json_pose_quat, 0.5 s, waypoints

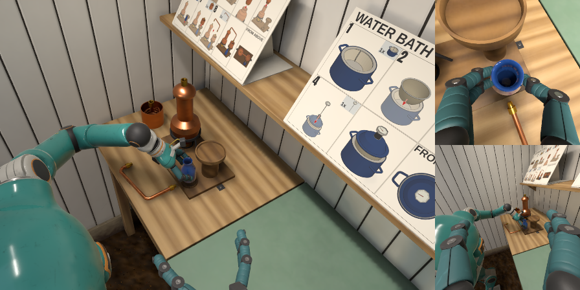R 311 -222 415, 21 98 -7, 97 -22 -10, 126, tips 0 -75 146, 12 74 147, -12 74 147. L 525 207 69, 56 -24 -79, -39 -92 0, 41, tips 0 29 145, 12 -28 146, -12 -30 146. Base. Camera 149 -467 966, 42 57 -71, 83 -55 5
{"right": {"position": [0.311, -0.222, 0.415], "rotation": [0.456, -0.591, -0.428, -0.510], "gripper": 0.126, "thumb": [0.000, -0.075, 0.146], "index": [0.012, 0.074, 0.147], "middle": [-0.012, 0.074, 0.147]}, "left": {"position": [0.525, 0.207, 0.069], "rotation": [0.067, 0.927, -0.190, 0.317], "gripper": 0.041, "thumb": [0.000, 0.029, 0.145], "index": [0.012, -0.028, 0.146], "middle": [-0.012, -0.030, 0.146]}, "base": [0.000, 0.000, 0.000]}

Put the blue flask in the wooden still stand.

{"left": {"position": [0.529, 0.206, 0.059], "rotation": [0.060, 0.925, -0.193, 0.321], "gripper": 0.026, "thumb": [0.000, 0.017, 0.142], "index": [0.012, -0.020, 0.144], "middle": [-0.012, -0.019, 0.144]}}
